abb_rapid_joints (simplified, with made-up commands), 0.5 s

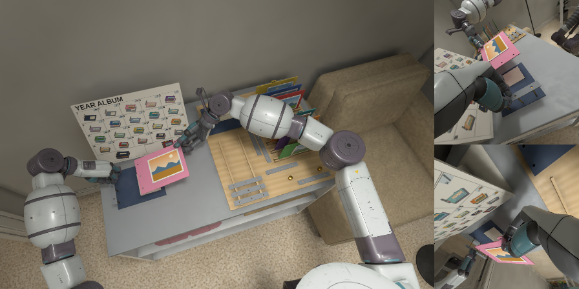R joints 133 8 -92 64 134 -70 117, 797 292 147, -39 91 -16, 2 -16 -99, 0, tips 22 47 152, 30 65 154, 6 65 154. L joints 115 68 -62 66 118 -99 -80, 736 587 89, 0 -2 -100, -11 99 -2, 0, tips 22 -49 152, 30 -67 154, 6 -71 154. Torso joints 241. Base. Camera 320 239 1080, 43 -9 -90, -22 -98 0
T_ROB_R: MoveAbsJ [133.0,8.3,-92.0,64.5,134.4,-69.9,117.3], v10, fine, tool0;
T_ROB_R: g_MoveTo 0.0;
T_ROB_R: Set_thumb [21.8,47.3,152.1];
T_ROB_R: Set_index [29.5,65.0,153.8];
T_ROB_R: Set_middle [5.9,65.1,154.1];
T_ROB_L: MoveAbsJ [115.3,67.7,-61.7,65.9,117.6,-99.2,-80.3], v10, fine, tool0;
T_ROB_L: g_MoveTo 0.0;
T_ROB_L: Set_thumb [21.8,-48.8,152.2];
T_ROB_L: Set_index [30.1,-66.8,153.5];
T_ROB_L: Set_middle [5.9,-71.1,154.4];
Set_torso [240.6];
Set_base [0.0,0.0,0.0];

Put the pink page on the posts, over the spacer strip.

T_ROB_R: MoveAbsJ [133.0,8.3,-92.0,64.5,134.5,-69.9,117.3], v10, fine, tool0;
T_ROB_R: Set_thumb [23.8,68.0,143.8];
T_ROB_R: Set_index [29.0,52.2,148.4];
T_ROB_R: Set_middle [6.5,57.3,150.3];
T_ROB_L: MoveAbsJ [115.0,67.7,-61.7,66.0,117.6,-99.0,-80.4], v10, fine, tool0;
T_ROB_L: Set_thumb [22.7,-55.4,150.1];
T_ROB_L: Set_index [29.8,-64.4,152.6];
T_ROB_L: Set_middle [6.0,-68.0,153.1];
Set_base [0.1,-0.1,0.0];
